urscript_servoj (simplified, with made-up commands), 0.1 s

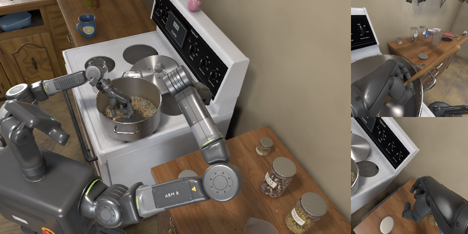R joints 148 60 -111 108 -91 96 -114, 425 -328 340, 0 0 -100, 91 -42 0, 17, tips 17 24 107, 17 70 108, 6 44 74, -10 40 66, -22 39 60. L joints 77 26 -69 85 118 -67 -5, 423 -42 141, -54 -29 -79, -37 92 -9, 0, tips 18 -35 106, 20 -55 108, 6 -45 63, -10 -42 56, -22 -42 51. Torso joints 315. Camera -290 -473 1112, 63 18 -76, 34 -94 6
right: servoj([2.5831, 1.0440, -1.9381, 1.8804, -1.5822, 1.6698, -1.9950])
right: rq_move(209)
right: set_thumb([0.017, 0.024, 0.107])
right: set_index([0.017, 0.070, 0.108])
right: set_middle([0.006, 0.044, 0.074])
right: set_ring([-0.010, 0.040, 0.066])
right: set_little([-0.022, 0.039, 0.060])
left: servoj([1.3492, 0.4458, -1.2040, 1.4749, 2.0632, -1.1765, -0.0946])
left: rq_move(254)
left: set_thumb([0.018, -0.035, 0.106])
left: set_index([0.020, -0.055, 0.108])
left: set_middle([0.006, -0.045, 0.063])
left: set_ring([-0.010, -0.042, 0.056])
left: set_little([-0.022, -0.042, 0.051])
set_torso([0.315])

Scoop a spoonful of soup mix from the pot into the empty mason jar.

right: servoj([2.5837, 1.0449, -1.9380, 1.8812, -1.5821, 1.6702, -1.9949])
right: rq_move(210)
right: set_little([-0.021, 0.039, 0.060])
left: servoj([1.3219, 0.4484, -1.2060, 1.4711, 2.0586, -1.1708, -0.1109])
left: rq_move(255)
left: set_thumb([0.019, -0.042, 0.103])
left: set_index([0.021, -0.047, 0.104])
left: set_ring([-0.011, -0.042, 0.056])
left: set_little([-0.022, -0.042, 0.050])
